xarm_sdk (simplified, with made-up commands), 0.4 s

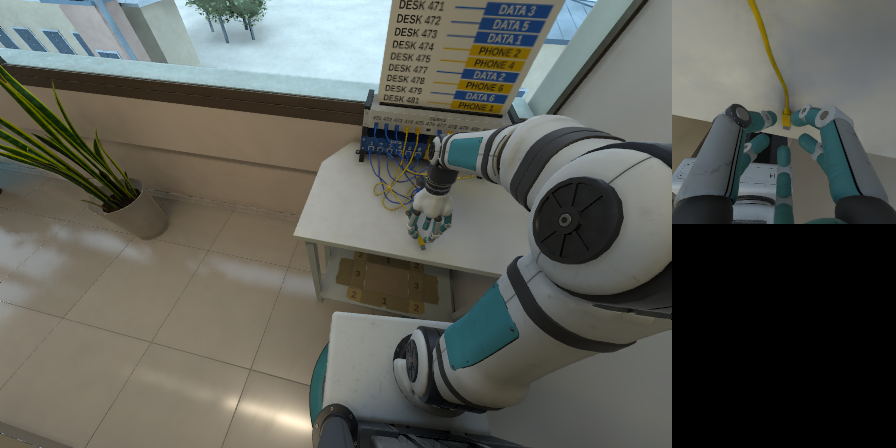R 413 -34 55, -22 -5 -97, -67 -72 19, 38, tips 0 -27 147, 26 -9 146, 16 22 147, -16 22 147, -26 -9 147. Base. Camera 13 194 616, 58 5 -81, 9 -100 0
arm.set_servo_cartesian([412.6, -33.8, 55.3, 169.1, 7.3, -44.2])
arm.set_gripper_position(206)
arm.move_thumb(0.0, -27.5, 146.9)
arm.move_index(25.9, -8.7, 146.4)
arm.move_middle(16.2, 21.7, 146.5)
arm.move_ring(-16.1, 21.7, 146.8)
arm.move_little(-26.0, -8.5, 146.5)
base.move(0.0, 0.0, 0.0)

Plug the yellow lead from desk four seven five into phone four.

arm.set_servo_cartesian([410.8, -38.3, 20.8, 169.4, 7.0, -45.4])
arm.set_gripper_position(207)
arm.move_thumb(0.0, -26.8, 146.6)
arm.move_index(26.7, -8.5, 146.7)
arm.move_middle(16.4, 21.8, 146.6)
arm.move_ring(-15.7, 21.4, 146.8)
arm.move_little(-25.8, -8.4, 146.5)
base.move(0.1, 0.0, 0.0)
